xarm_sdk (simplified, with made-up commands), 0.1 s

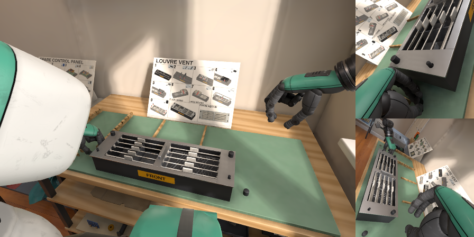R 428 -402 263, 11 15 -98, 53 83 19, 20, tips 14 29 125, 24 64 125, 6 64 125, -9 40 66, -21 39 59. L 505 167 33, 3 -3 -100, -66 75 -4, 8, tips 15 -34 124, 24 -57 126, 6 -58 125, -9 -40 61, -20 -39 55. Base. Camera 24 -216 499, 84 12 -52, 14 -99 -1
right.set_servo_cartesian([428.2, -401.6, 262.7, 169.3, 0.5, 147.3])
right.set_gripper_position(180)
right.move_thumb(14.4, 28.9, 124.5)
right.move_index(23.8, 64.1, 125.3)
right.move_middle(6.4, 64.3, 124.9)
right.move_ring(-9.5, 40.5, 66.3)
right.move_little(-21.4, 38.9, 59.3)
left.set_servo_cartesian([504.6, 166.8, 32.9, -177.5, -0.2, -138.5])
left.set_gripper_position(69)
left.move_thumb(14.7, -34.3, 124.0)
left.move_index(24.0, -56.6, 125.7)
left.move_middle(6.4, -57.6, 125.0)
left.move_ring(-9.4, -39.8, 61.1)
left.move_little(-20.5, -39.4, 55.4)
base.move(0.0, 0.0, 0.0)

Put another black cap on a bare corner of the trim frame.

right.set_servo_cartesian([428.1, -401.6, 262.7, 169.4, 0.5, 147.4])
right.set_gripper_position(181)
right.move_thumb(14.5, 28.4, 124.5)
right.move_index(23.7, 64.6, 125.3)
right.move_middle(6.4, 63.6, 124.8)
right.move_ring(-9.5, 40.5, 66.5)
right.move_little(-21.3, 38.9, 59.3)
left.set_servo_cartesian([504.9, 169.4, 48.4, -177.5, -0.2, -138.5])
left.set_gripper_position(0)
left.move_thumb(16.4, -44.0, 120.9)
left.move_index(22.6, -50.2, 123.1)
left.move_middle(6.0, -51.8, 122.2)
left.move_ring(-9.4, -39.8, 58.8)
left.move_little(-20.5, -39.4, 53.3)
